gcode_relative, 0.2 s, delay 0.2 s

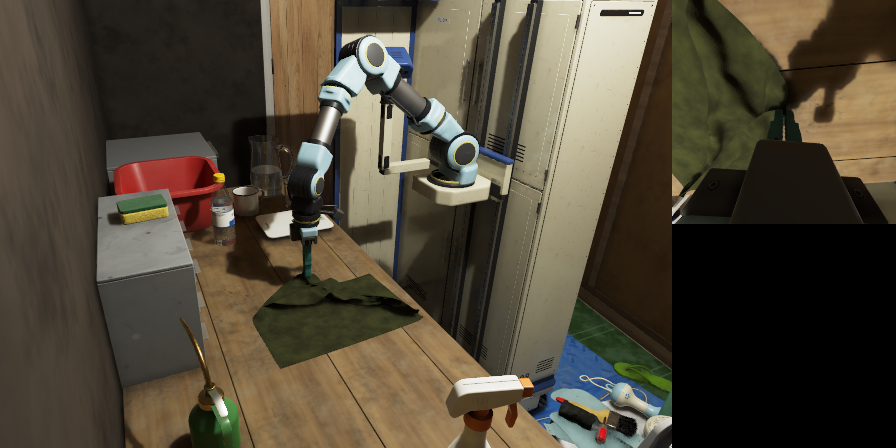R 284 -650 34, -1 0 -100, -98 18 1, 3. Camera 1288 -1018 676, -82 37 -43, 40 92 1

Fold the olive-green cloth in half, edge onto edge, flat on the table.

G91 G1 X11.1 Y-7.6 Z14.7 A0.0 B0.0 C-1.0 S4.3
